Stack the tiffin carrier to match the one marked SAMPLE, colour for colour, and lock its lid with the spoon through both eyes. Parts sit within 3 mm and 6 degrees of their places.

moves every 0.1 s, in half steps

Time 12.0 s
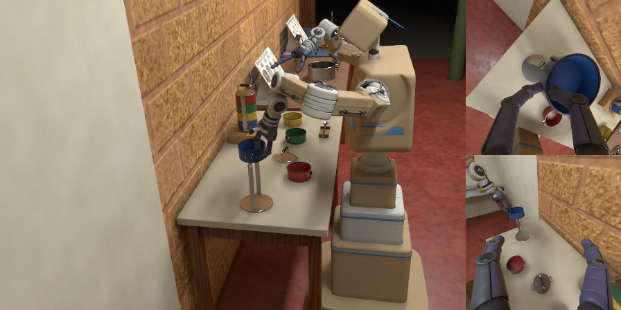C526 R543640737431539439434503575126t500426646i500574647e618645814 L506686624470593523454465582000t500507645i500494645e551616561

L503512497499500503500
L503508501494500502500
L503504503492500503500
L503502503492500503500
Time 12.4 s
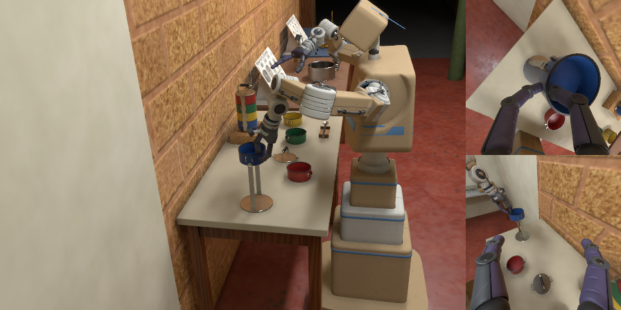C526 R543640737431539439434503575126t500426646i500574647e618645814 L506689624469593520455467583000t500507645i500494645e549617562

L503504503492500503500
L503510503494500502500
L503514501496500501500
L504520499
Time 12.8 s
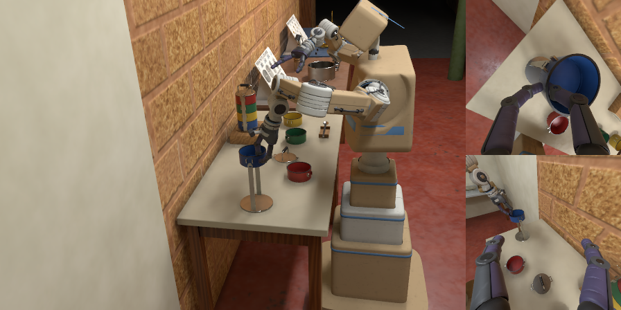C526 R543640737431539439434503575126t500426646i500574647e618645814 L506691625468594516455471584000t500507645i500494645e547616565

L504524499
L504524499
L502518499
L502510499
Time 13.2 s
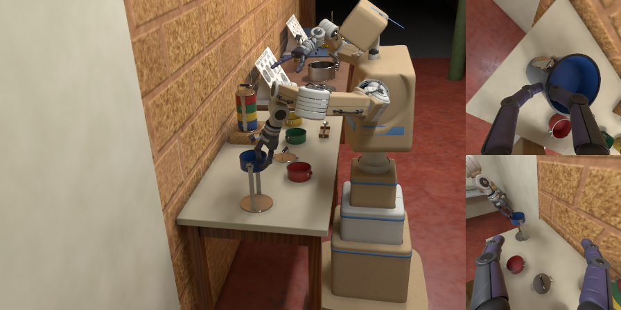C526 R543640737431539439434503575126t500426646i500574647e618645814 L506696625468594515455471584000t500507645i500494645e546619565

hold
hold
hold
L502506499
L502520499
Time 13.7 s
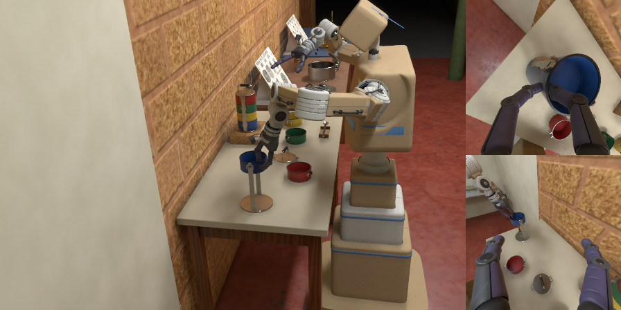C526 R543640737431539439434503575126t500426646i500574647e618645814 L506698625468593516455471584000t500506645i500494645e546620565

L502540499
L502556499499500503500e486524509
L504570499e484528514
L504578499e484538509
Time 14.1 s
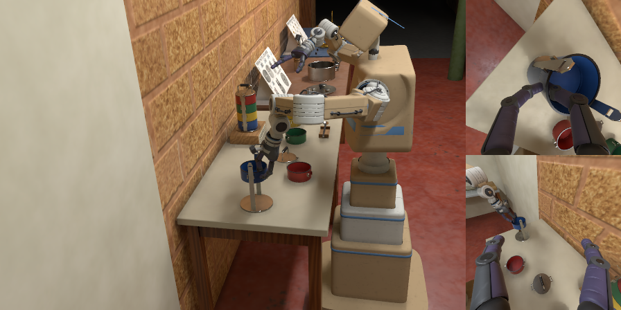C526 R543640737431539439434503575126t500426646i500574647e618645814 L506707625468594515455471585000t500507645i500494645e543624567

L503580497
L501580497t500478487i500529483
L502572499
L504562499
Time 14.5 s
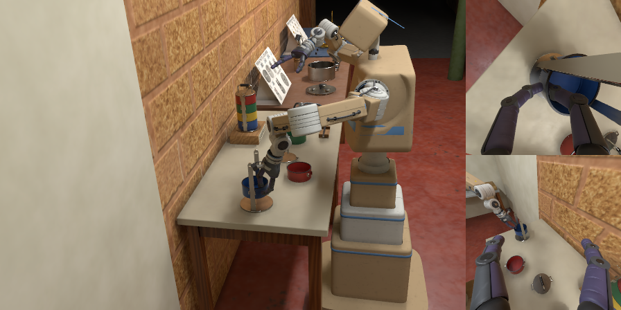C526 R543640737431539439434503575126t500426646i500574647e618645814 L506726625468594515455471584000t500506645i500494645e540634568

L504546499
L502536499
L502524499
L502514499
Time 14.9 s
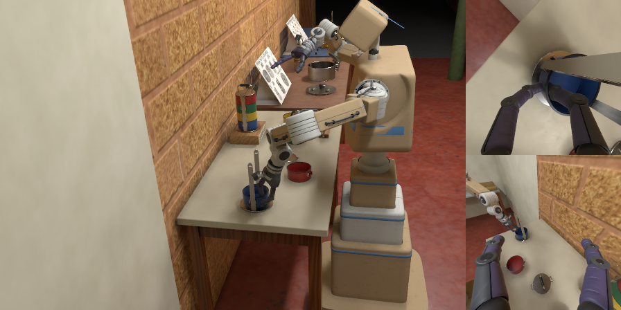C526 R543640737431539439434503575126t500426646i500574647e618645814 L506735625468594515455471584000t500506645i500494645e540639569

hold
L502500499
hold
hold
Lt500483491i500522488
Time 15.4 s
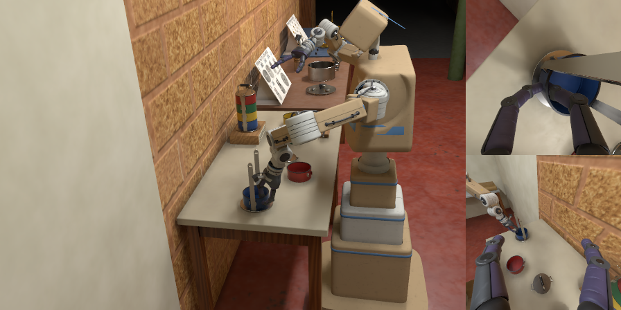C526 R543640737431539439434503575126t500426646i500574647e618645814 L506736625468593515455471584000t500506645i500494645e540640569

Lt500494498i500508497
Lt500501500i500499500
Lt500503500i500497500
Lt500504499i500495500
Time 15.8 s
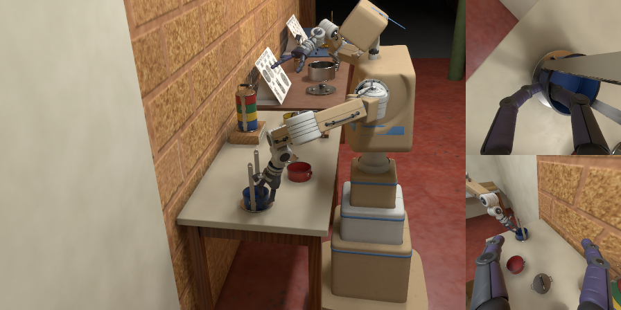C526 R543640737431539439434503575126t500426646i500574647e618645814 L506736625468593515455471584001t500509646i500492645e540640569

Lt500513499i500487500
Lt500512500i500488501
Lt500508500i500492501
hold
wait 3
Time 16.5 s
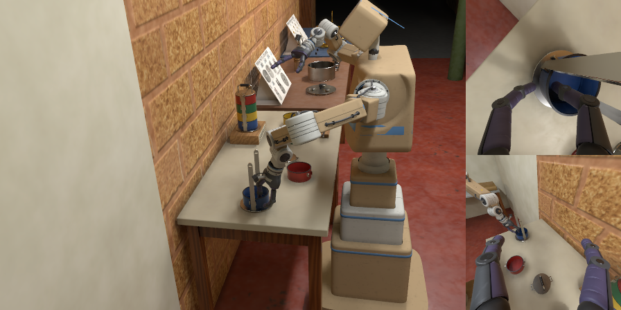C526 R543640737431539439434503575126t500426646i500574647e618645814 L506736625468593515455471584025t500521645i500480646e540640569

R505506509499502496500t500512500i500488500 L502486499
R509516520497506491500 L504472499
R514528537494510481500t500511499i500489499 L514454498
R519540553493516473500t500507499i500490499 L525444492
